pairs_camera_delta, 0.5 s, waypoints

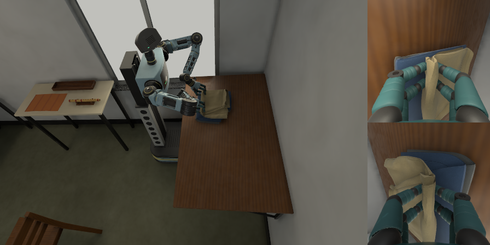R 148 -100 1619, 71 45 54, -69 35 63, 7, tips 19 -13 129, 19 10 129, -19 11 129, -19 -12 130. L 165 -247 1721, 71 45 53, 69 -36 -63, 5, tips 18 13 130, 19 -8 128, -19 -9 128, -19 13 130. Base. Camera 1326, -13 -57 -81

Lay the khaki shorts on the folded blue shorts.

R: position x=-5 y=+2 z=+3 rotation rx=-0.1 ry=+0.1 rz=+0.0 grip=-7 thumb thumb_x=+0 thumb_y=+19 thumb_z=-10 index index_x=+0 index_y=-28 index_z=-17 middle middle_x=+0 middle_y=-29 middle_z=-18 ring ring_x=+0 ring_y=+29 ring_z=-18 | L: position x=-5 y=+1 z=+3 rotation rx=+0.1 ry=+0.0 rz=+0.0 grip=-5 thumb thumb_x=+0 thumb_y=-20 thumb_z=-10 index index_x=+0 index_y=+25 index_z=-16 middle middle_x=+0 middle_y=+25 middle_z=-16 ring ring_x=+0 ring_y=-31 ring_z=-19 | base forward=+0 left=+0 turn_left=+0.0
